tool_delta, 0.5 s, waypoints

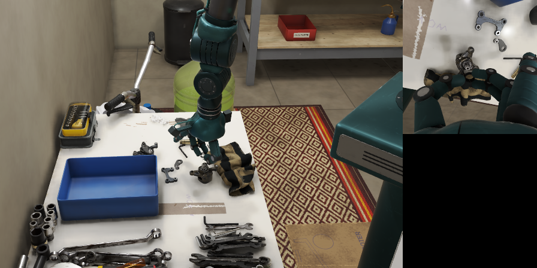R 20 747 1019, -6 99 11, -51 -13 85, 10, tips 0 -18 129, 35 91 139, 12 11 131, -12 11 131, -35 83 143. Camera 824, 1 55 83, 100 -2 0

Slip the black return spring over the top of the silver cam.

R499497521500500500490t500503498i500500500m500496498r500497498l500500500
